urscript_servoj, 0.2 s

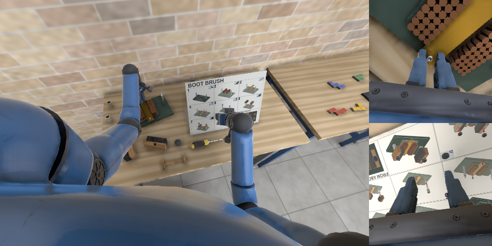R joints -20 5 121 0 -86 0, 541 -47 148, 60 22 -77, -34 94 0, 48. L joints 25 35 66 0 -101 53, 584 446 44, -1 0 -100, -98 22 0, 17. Torso joints 709. Base. Head 17 59. Camera 95 19 769, 49 15 -86, 29 -96 0
servoj([-0.3504, 0.0854, 2.1054, 0.0000, -1.4949, 0.0058]) # right
rq_move(124) # right
servoj([0.4288, 0.6055, 1.1479, -0.0009, -1.7587, 0.9224]) # left
rq_move(208) # left
set_torso([0.709])
set_base([0.000, 0.000, 0.0000])
set_head([0.2922, 1.0360])

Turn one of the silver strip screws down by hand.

servoj([0.4298, 0.6061, 1.1453, 0.0019, -1.7568, 1.4236]) # left
set_base([0.000, 0.000, 0.0002])
